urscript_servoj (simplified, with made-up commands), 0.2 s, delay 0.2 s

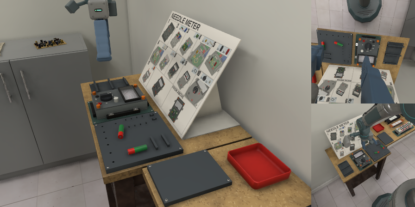R joints 10 31 108 0 40 15, 545 -88 195, 0 0 -100, 41 91 0, 88. Torso joints 266. Base. Camera 282 -766 431, 46 73 -50, 84 -55 -3
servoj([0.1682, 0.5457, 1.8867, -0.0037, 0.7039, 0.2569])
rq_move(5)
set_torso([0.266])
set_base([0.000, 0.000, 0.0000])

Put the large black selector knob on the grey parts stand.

servoj([0.1194, 0.5844, 1.8653, 0.0020, 0.6798, 0.6612])
rq_move(113)
set_base([0.000, 0.000, 0.0003])
